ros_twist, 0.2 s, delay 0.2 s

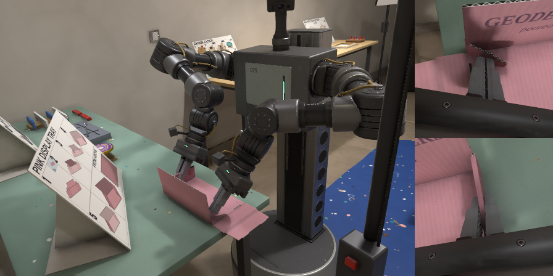R 578 1 25, 61 1 -79, 1 -100 0, 6. L 607 206 30, 56 -22 -80, -36 -93 0, 1. Base. Camera 1030 733 533, -57 -71 -40, -75 65 -9

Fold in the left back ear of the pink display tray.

right_twist: {linear: {x: 0.000, y: 0.000, z: 0.000}, angular: {x: 0.00, y: 0.00, z: 0.00}}
right_gripper: {position: 0.005}
left_twist: {linear: {x: -0.003, y: -0.002, z: 0.010}, angular: {x: 0.00, y: 0.00, z: 0.00}}
left_gripper: {position: 0.005}
cmd_vel: {linear: {x: 0.000, y: 0.000}, angular: {z: 0.00}}
